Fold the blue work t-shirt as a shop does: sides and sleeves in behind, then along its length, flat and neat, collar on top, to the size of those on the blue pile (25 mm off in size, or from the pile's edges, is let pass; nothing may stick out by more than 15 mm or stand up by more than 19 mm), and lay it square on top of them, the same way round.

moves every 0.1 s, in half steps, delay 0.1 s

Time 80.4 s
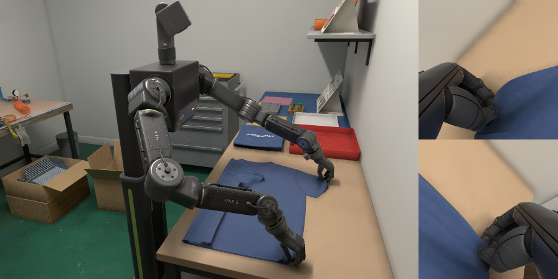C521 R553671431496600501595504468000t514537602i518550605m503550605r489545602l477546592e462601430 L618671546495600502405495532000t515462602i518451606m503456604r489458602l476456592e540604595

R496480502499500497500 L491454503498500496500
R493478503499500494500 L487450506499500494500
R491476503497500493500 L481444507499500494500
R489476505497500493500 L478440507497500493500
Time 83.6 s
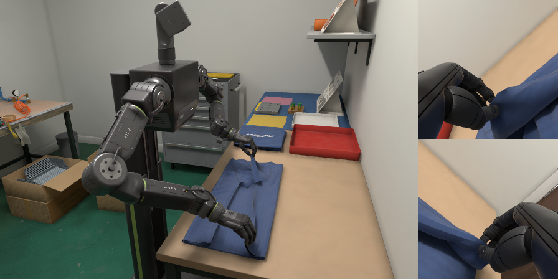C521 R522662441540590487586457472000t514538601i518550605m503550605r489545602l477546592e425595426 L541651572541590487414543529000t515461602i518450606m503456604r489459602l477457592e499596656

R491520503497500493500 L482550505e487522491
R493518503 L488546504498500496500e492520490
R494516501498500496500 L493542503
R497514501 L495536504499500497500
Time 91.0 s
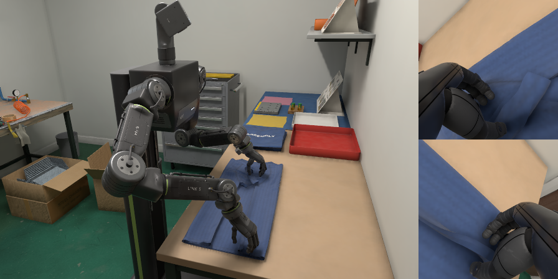C521 R518667444482598506593519469034t512516604i518563605m503562605r489563602l476565592e438592422 L544666556492600501401492508033t512483605i518438606m503437605r489437602l477435592e465636602

R480498508 L475500505500506500500
R477498509 L471500505
R475498510 L468498505500506500500
R473498511 L468498505500506500500
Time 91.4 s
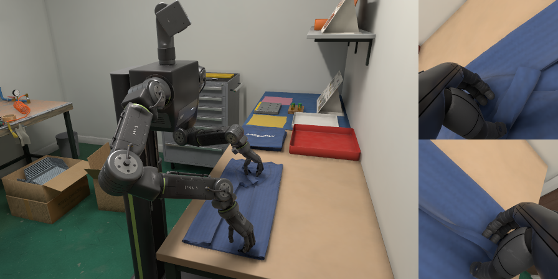C521 R515667445482598506593518469034t512516604i518563605m503562605r489563602l476565592e437591422 L540666556492600501401491511033t512483605i518438606m503437605r489437602l477435592e463635604

R473498511 L468498505
R475498510 L468500505500504500500
R477498509 L471500505500504500500
R480498508 L473500504500506500500
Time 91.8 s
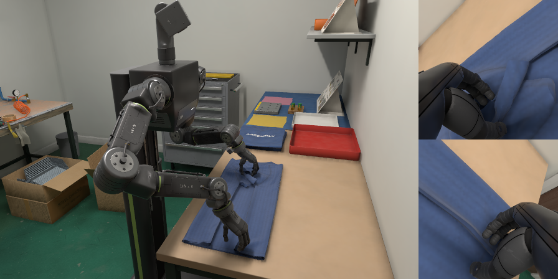C521 R511667446482598505593518469034t512516604i518563605m503562605r489563602l476565592e434589421 L535665557492600502401492513033t512483605i518438606m503437605r489437602l477435592e459634606

R484498506 L481500504
R489498505 L485500505500506500500
R492498504
hold
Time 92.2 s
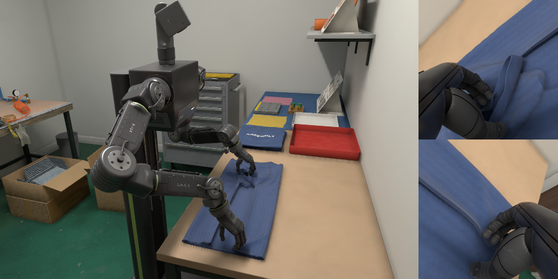C521 R509667447482598506593518469034t512516604i518563605m503562605r489563602l476565592e433588421 L532666557492600502402492516033t512483605i518438606m503437605r489437602l477435592e456633608

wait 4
R501500503
hold
hold
R501498503
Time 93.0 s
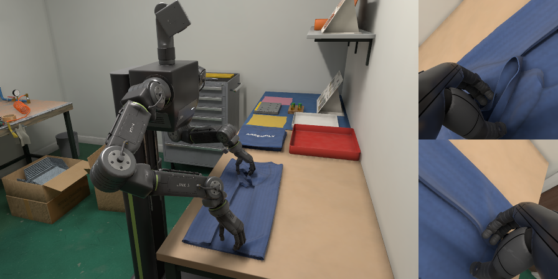C521 R508667447482598506593519469034t512516604i518563605m503562605r489563602l476565592e433588421 L532666557492600502402491517033t512483605i518438606m503437605r489437602l477435592e456632609

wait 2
R498498503 L496500502498502499500
R496500502 L492500504498504499500
R493500503 L485500505500506500500
R491500503 L480500506500508500500
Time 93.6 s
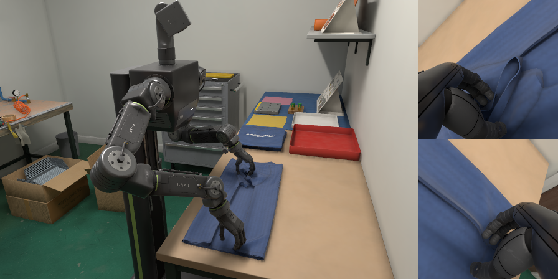C521 R508667447482598506593519469034t512516604i518563605m503562605r489563602l476565592e433588421 L531666557492600502402492518033t512483605i518438606m503437605r489437602l477435592e455632609

R489500505 L475502505500508500500
R488500507 L472502506500508500500
R486500507 L468502508499508502500
R486500507 L467500507499508502500
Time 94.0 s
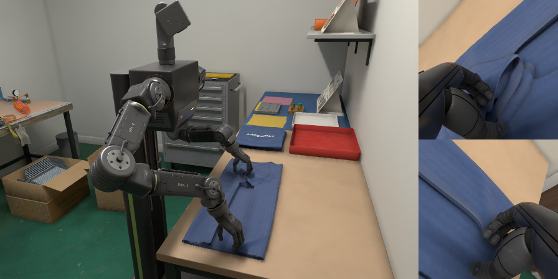C521 R507668448482598506593519469034t512516604i518563605m503562605r489563602l476565592e432588421 L528666558492600502403492522033t512483605i518438606m503437605r489437602l477435592e453631612

R486500507 L465500506500508500500
R487498506 L467502507500508500500
R488498504 L470502506500508500500
R489500505 L474502507500506500500
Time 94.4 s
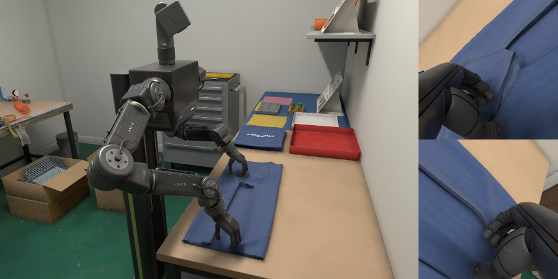C521 R505668449482598506593519469034t512516604i518563605m503562605r489563602l476565592e431587421 L522666558492600502404492527033t512483605i518438606m503437605r489437602l477435592e449628616

R492500504 L480502506500506500500
L485502505500506500500
R496500502
L496500502
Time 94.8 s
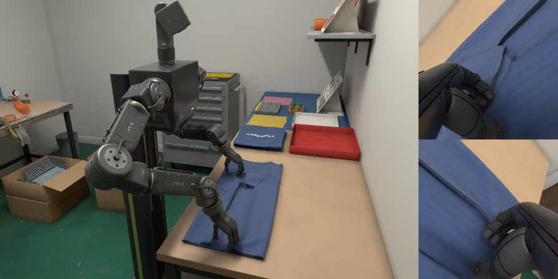C521 R503668449482598506593518469034t512516604i518563605m503562605r489563602l476565592e430586421 L519666559492600503405492530033t512483605i518438606m503437605r489437602l477435592e447626618

hold
hold
R499488502t500499500i500501500m500501500r501501500l500501500 L507490500498502499500t500502500i500499500m500499500r500499500l500499500
R501476503499498497500 L515482495498504499500
R503466502 L520474492499506497500i500499500
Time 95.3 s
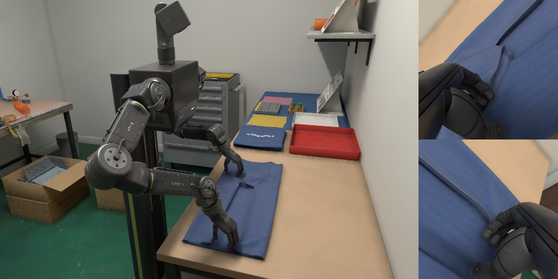C521 R503668449482598506593519469034t512516604i518563605m503562605r489564602l476565592e430586421 L519666559492600503405492531034t512484605i518438606m503437605r489437602l477435592e447626619

R504464501499496497500 L521472490499506497500
R507466500499496497500 L520472487499508497500
R507470500499494497500 L520474487498508496500
R509472501499494497500 L519478486498510496500
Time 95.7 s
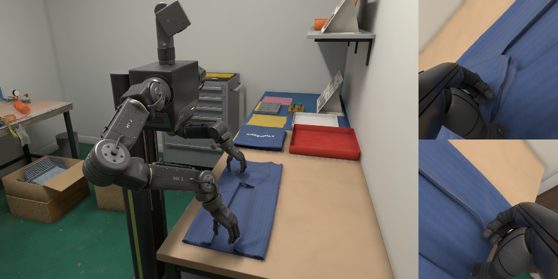C521 R504662449484599505594517471035t512515604i518564605m503563605r490564602l476565592e430582420 L522662557494600503406493534036t512485605i518437606m503436605r489436602l476434592e451628618

R512474500499492497500 L522480485498512496500
R515476503498490496500 L520480484498512499500
R517480504498488496500 L519480482498514499500
R523480505499486494500 L518482480498516499500
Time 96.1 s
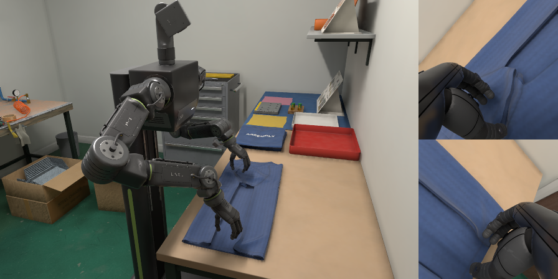C521 R506658449485599504596515475035t512515604i518564605m503563605r490564602l476565592e430580419 L526658555496600502409495540036t512485605i518437606m503436605r489436602l476434592e456630617

R529482507499484494500 L517482478499518497500
R536482511499482494500 L516484475499518497500
R542482513499480494500 L516484475499520497500
R547482516499478494500 L516484472497522498500
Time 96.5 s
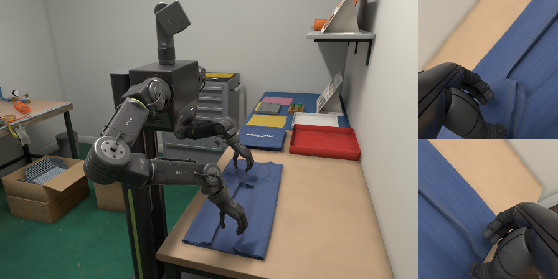C521 R510655449488599502598512483035t512515604i518564605m503563605r490564602l476565592e431581419 L529656551497600502413496549036t512485605i518437606m503436605r489436602l476434592e462632615

R553482518500474493500 L515486469497524498500e554506502
R556484520500472493500 L513486466497526498500e582500521
R562484522500470493500e543522504 L513486466498528499500e592496524
R566488524500468493500 L513488466498530499500e584496514
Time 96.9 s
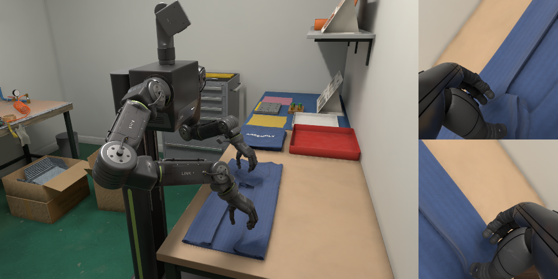C521 R519653452491600500600509497035t512515604i518564605m503563605r490564602l476565592e435585420 L531653545498600502420498560036t512485605i518437606m503436605r489436602l476434592e471633616

R570488525500466493500 L513488463498530499500e566498498
R573490527503466492500 L510488459497532501500e557498490
R576490526503464492500 L510488456496534499500e565494492
R581494527503462492500 L510492456496536499500e578486498
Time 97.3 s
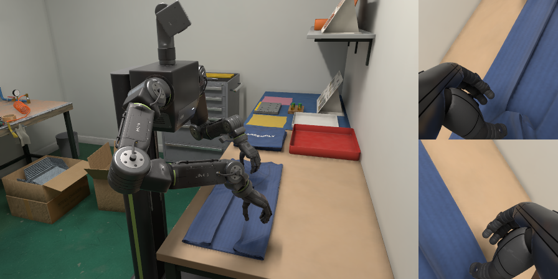C521 R530651455494600499599506515035t512515604i518564605m503563605r490564602l476565592e444589421 L534651539499600502431498572036t512485605i518437606m503436605r489436602l476434592e484633617

R580494528501462491500 L510494459498534499500e582482503
R559496522502472494500 L507496471498524499500e561484502
R532496514
hold
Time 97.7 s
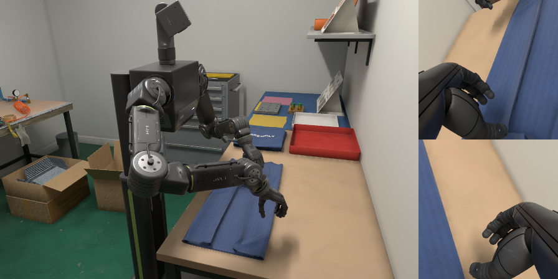C521 R543651460498600500594502535035t512515604i518564605m503563605r490564602l476565592e454593423 L535650532500600501446499584036t512485605i518437606m503436605r489436602l476434592e496631616

hold
hold
hold
hold
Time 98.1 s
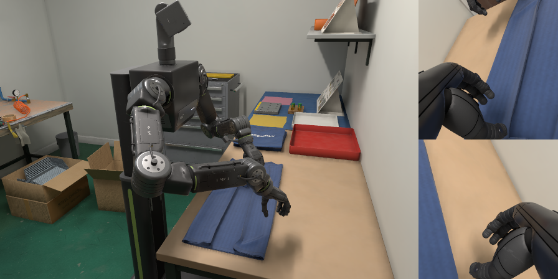C521 R544650460499600500593501537035t512515604i518564605m503563605r490564602l476565592e455593424 L535650531500600500448500585036t512485605i518437606m503436605r489436602l476434592e497630617

B499500500
B491497500
B477493499
B462489499
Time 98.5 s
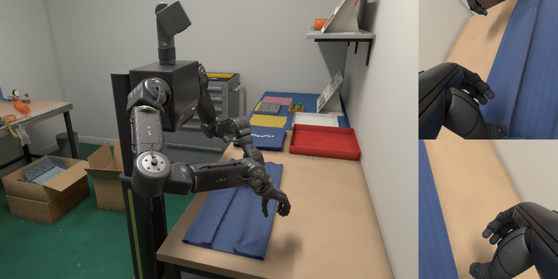C521 R544651460499600500593501537035t512515604i518564605m503563605r490564602l476565592e454593424 L535651531499600500447500585036t512485605i518437606m503436605r489436602l476434592e496630617

R487494501499500497500 B453486498
B451485498
B456487498
B469491499
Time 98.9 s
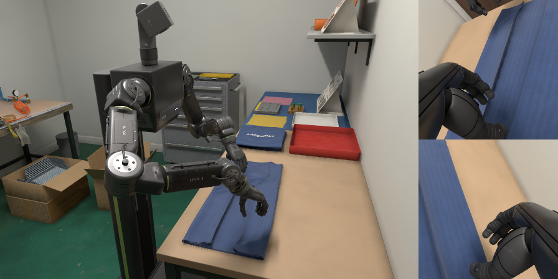C521 R523650460500600500593500537035t512515604i518564605m503563605r490564602l476565592e435593424 L515650531500600500448500585036t512485605i518437606m503436605r489436602l476434592e477630617

B486495500
B497491500
B500479500
B499464500
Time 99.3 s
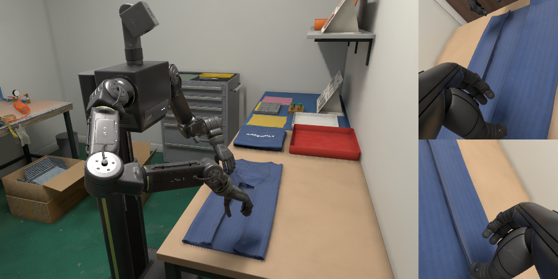C521 R515650460500600500593500537035t512515604i518564605m503563605r490564602l476565592e426594424 L506650531500600500448500585036t512485605i518437606m503436605r489436602l476434592e469630616

B498454500
B496450499
B496453499
B497464499
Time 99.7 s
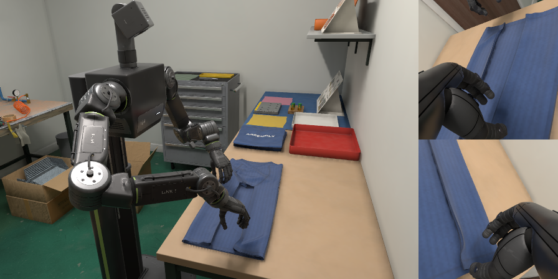C521 R509650442500600500593500536035t512515604i518564605m503563605r490564602l476565592e419593407 L500650514500600500448500585036t512485605i518437606m503436605r489436602l476434592e462630600

B499480500
hold
hold
hold
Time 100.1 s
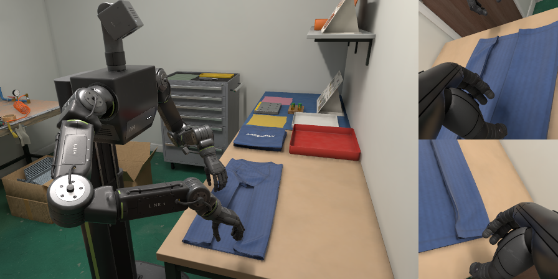C521 R505651433499600500593500536035t512515604i518564605m503563605r490564602l476565592e416594398 L496650504500600500448500586036t512485605i518437606m503436605r489436602l476434592e458630591

R495498497
hold
hold
hold
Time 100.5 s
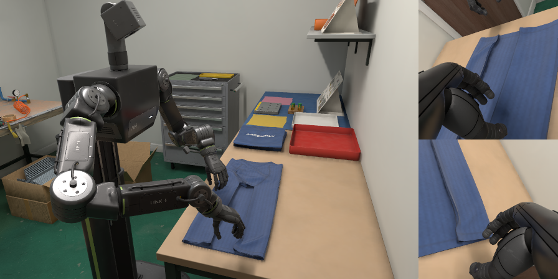C521 R505650434500600500593501536035t512515604i518564605m503563605r490564602l476565592e415594398 L496650505500600500448500586036t512485605i518437606m503436605r489436602l476434592e459630591

hold
R507498504500490500500t500498500i500501500m500502500r500501500l501502500 L492500480500510500500t501501500i500498500m500498500r500498500l500498500e524496489
R514500504499480497500 L484500456500522500500e546492480
R521500504499470497500 L480500436500530500500t500501500m500499500e564486468
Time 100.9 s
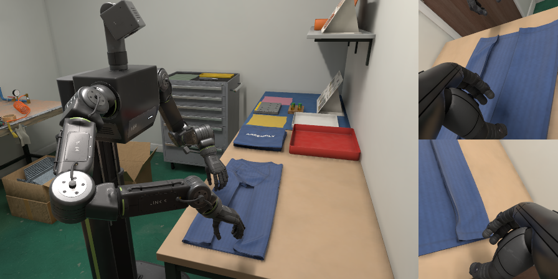C521 R505650434499600500593501537036t512515604i518564605m503564605r490564602l477566592e416594398 L496650504500600500449500586036t512485605i518436606m503436605r489436602l476434592e459630591

R524502504501468496500 L480500432500532500500e569484464
R523502505501468498500 L479502434502532501500e567480460
R522502507502468497500 L478504435502530501500e566478457
R522504507501468498500 L479504438502530501500e563476455
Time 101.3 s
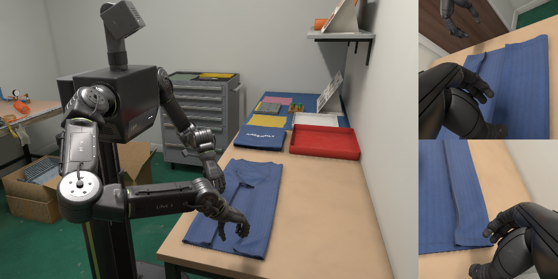C521 R509651434501600500585499552038t512514604i518565605m503565605r490565602l477567592e420594399 L493651494500600501464499593039t513486605i518435606m503435606r489434602l476433592e470628585

R522506507502470497500 L479506438502528501500e560476453
R520506506501472498500 L479506441502528501500e547482450
R519506508502472497500 L481506442502528501500
R517506507501472498500 L480508446502528501500
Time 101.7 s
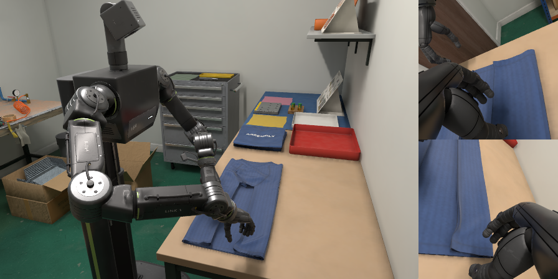C521 R513652435502600502575498566038t512514604i518565605m503565605r490565602l477567592e425595401 L490652483500600503480497598039t512486605i518435606m503435606r489434602l476433592e479624577

R517506507502472497500 L480508446502526501500
R517508507502474497500 L481508449503526499500
R516510508504476498500 L482508450503524499500
R516512508503476499500 L483510453503524499500e521482449
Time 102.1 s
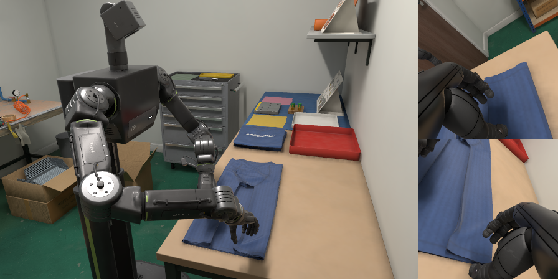C521 R516653436503600503563496577038t512514604i518565605m503565605r490565602l477567592e430597404 L487653474500600504495496600039t512486605i518435606m503435606r489434602l476433592e482623568

R514512507503476499500 L482512455503522499500e529474452
R514514507501476498500 L483514457503522499500e535466454
R513516509502478497500 L484516458503522499500e534466453
R513518509502480497500 L486518460503522499500e523472450
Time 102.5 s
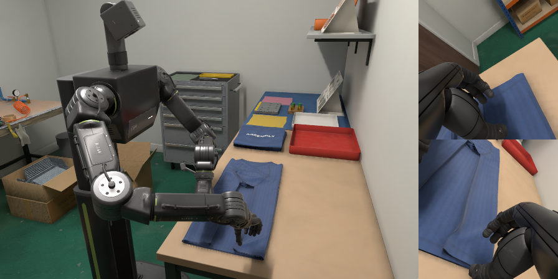C521 R519656437503600506552494585038t512514604i518565605m503565605r490565602l477567592e435599408 L484656466501600507509493599039t512486605i518435606m503435606r489434602l476433592e486620560

R512520508504480498500 L485520461503522499500
R513520509504480498500 L486522462503520499500
R513522509504480498500 L485522464504520501500
R512524508504482498500 L486524467506518499500
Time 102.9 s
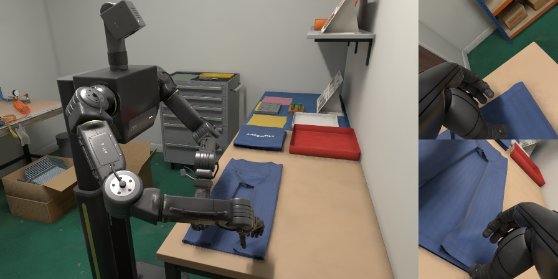C521 R521659438504600508541491591038t512514604i518565605m503565605r490565602l477567592e440600412 L482659459502600509521491597039t512486605i518435606m503435606r489434602l476433592e489616552

R509522508504482498500 L486522470504518498500
R504516508 L490516479
hold
R499502504500498500500 L497502498500502500500
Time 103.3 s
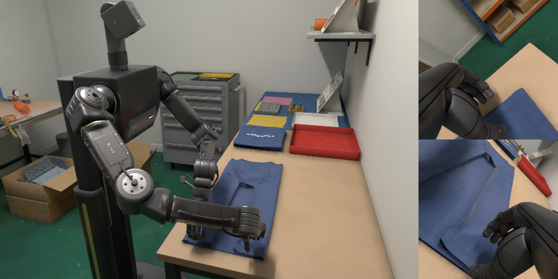C521 R523663439504599511532488594038t512514604i518565605m503565605r490565602l477567592e446602417 L480663454504599511530488595039t512486605i518435606m503435606r489434602l476433592e488615544

hold
hold
hold
hold
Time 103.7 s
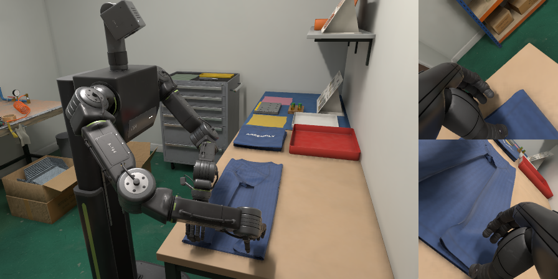C521 R523664439504599511531488594038t512514604i518565605m503565605r490565602l477567592e446602418 L480663453504599511531488594039t512486605i518435606m503435606r489434602l476433592e487615544

hold
hold
L499498504
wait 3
R498504503 L499504502
R498510503 L501512503
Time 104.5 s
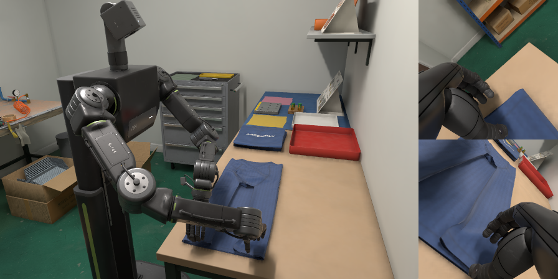C521 R523664439504599511531488594038t512514604i518565605m503565605r490565602l477567592e446602418 L480663453504599511531488594039t512486605i518435606m503435606r489434602l476433592e488615544

R498518506 L499520504
R498520506 L501522506
R498520506 L502522504
R498518506 L502520504
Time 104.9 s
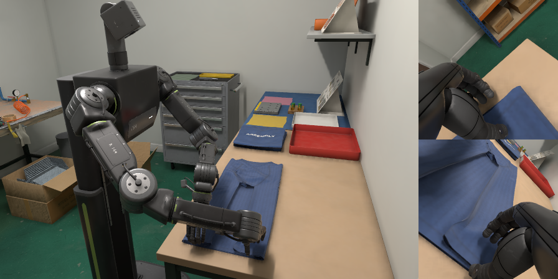C521 R523667439504599511531488594038t512514604i518565605m503565605r490565602l477567592e447603419 L481667454504599511531488594039t512486605i518435606m503435606r489434602l476433592e487615544

hold
R498506503
hold
hold
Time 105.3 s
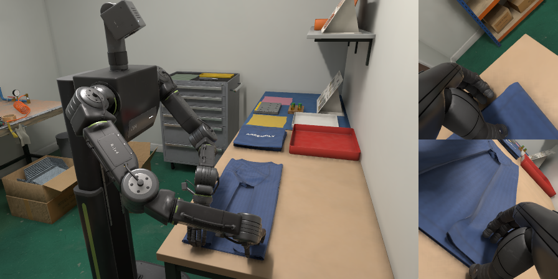C521 R523669440504599511531488594038t512514604i518565605m503565605r490565602l477567592e448604420 L481669454504599511531488594039t512486605i518435606m503435606r489434602l476433592e486616544

hold
L499500502
R499504502 L499508502
R499512502 L498514503
R498514503 L498514503
R498510503
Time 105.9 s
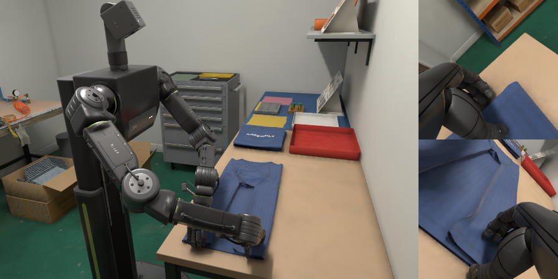C521 R523670440504599511531488594038t512514604i518565605m503565605r490565602l477567592e448604421 L481670454504599511531488594039t512486605i518435606m503435606r489434602l476433592e486616544

R498506503
hold
R498504503
hold
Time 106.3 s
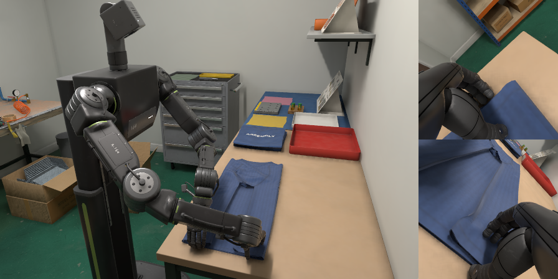C521 R523671440504599511531489594039t512513604i518565605m503565605r490565602l477567592e449604422 L481671454504599511531488594038t512486605i517435605m503435605r489434602l476433592e485616544

R499502502500500500500t501501500 L501502503
Rt501503500i500499500m500498500r500499500l500498500 L501504503t500499500i500501500r500503500l500503500
R498502503t501508499i500496500r500495500l500494500 L499504504t501494499i500503499m500502499r500507500l500507500
R498502506503500499500t501517497i500492499m500496499 L501502506t501488498i500506499m500503499
Rt502525494i500488498m500494499r500495500l500496500 L502502508503500499500t501482496i500510499m500505499
R500500507504500498500t502521494i500489497m500493498r500496500l500496500 L502500508504500498500t502478494i500512498m500507499r500502500l501502500
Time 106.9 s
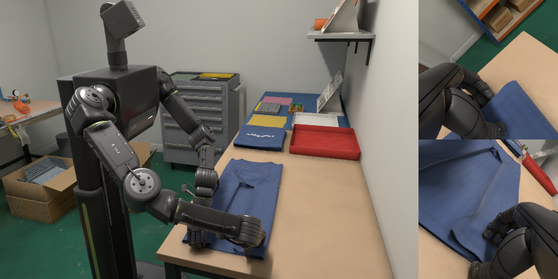C521 R523671440504599511531489594029t513520603i518561605m503563605r490561602l477562592e449604422 L481671454503599511531489594031t513481604i517438605m503437605r489440602l476438592e485617544

R500500507504500498500t501514496i500490498m500493499r500495500l500495500 L502500508504500498500t501482494i500511498m500507499r500503500l501503500
R499500509504500498500t500506499m500494500r500495500l500494500 L500500507504500498500i500508498m500507499r500505500l500505500
R498500506506500499500t500503500r500495500 L500500507506500499500t500496499r500506500l500505500
R500502507506500499500r500496500l500496500 L500502507506500499500t500499501i500504500m500503500r500505500l500505500
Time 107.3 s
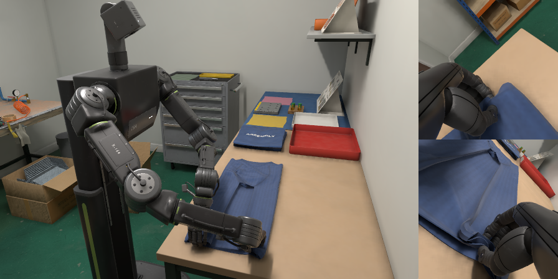C521 R524671441505599513531486594006t514536600i518553604m503556604r490556602l477557592e449605423 L481671455504599513531486594003t514462599i518448603m503445604r489444602l477442592e486616544

R500502507506500499500t500502500m501497500r500496500l500496500 L500502507507500497500t500500501i500503500
R499502509506500499500t500503499i499494499 L500502507507500497500t500498500i500505499m500502500r500503500l500503500
R499500509507500497500t501506498i499493499m500496499r500497500 L502502508507500497500m500503500r500503500l500503500
R500502507507500497500t501510496i500492498m500496499l500499500 L502502508507500497500t501495499i499506499
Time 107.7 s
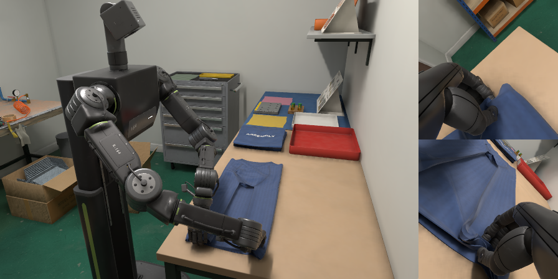C521 R524671442505598516531483593005t514534601i518551604m504553604r490552602l477552592e449605424 L481671456505599516531483594001t514462600i518449604m503447604r489448602l477447592e486616543

R500502507509500497500t501512495i500491497m500495498r500498500l500499500 L502502508509500497500t501491496i499508497m500504499r500502500
R500502507509500497500t501513495i500491497r500498500l500498500 L503502507511500495500t501490496i499509497m500504499r500502500l500502500
R500500507512500496500t501513495i499490497m500495499r500498500 L503502507512500496500t502489495i500510497r500502500
R500500507512500496500t501513494r500498500 L501502506513500494500
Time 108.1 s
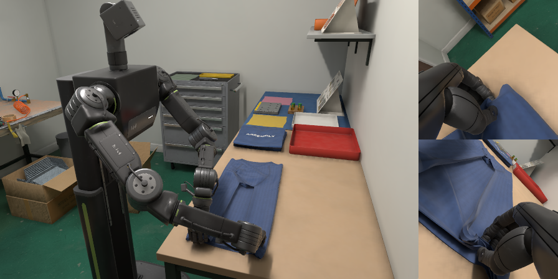C521 R524671443507597521531477592003t514535601i518550604m503552604r490550603l477551592e450606425 L482671457507598521531478593000t513462600i517450604m503450603r489451603l477450592e486615542

Rt502514494m500494499r500498499l500499500 Lt502489495m500503499r500502500l500501500
R499502504i500489496r500497499l500498500 L499504504507500497500t502488495i499510496m500503499l500501500
L499502504i499511496m500503499r500502500l500502500
Rt502515494i500488496m501494498 Lm501503499
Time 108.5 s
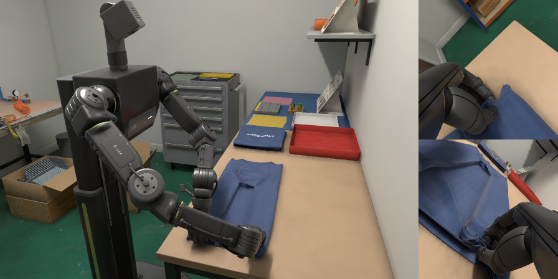C521 R524671443509596527530472591002t513536602i517550605m503551605r490548602l477549592e451606426 L482671457509596526530472591000t513462601i518450604m503452603r489453603l477451592e486614540

Rl500499500 Lt502488494
Rr500497500 Lt502487494
Rt501516493i499487496m500493498l500499500 Lm500503499
Rl500499500
Ri499487495m500493497l500499500 Lm500504499r500501499
Rt502517492i499487495m500493497r500497499l500498500 Li500512496
hold
Lr500501500l500501500
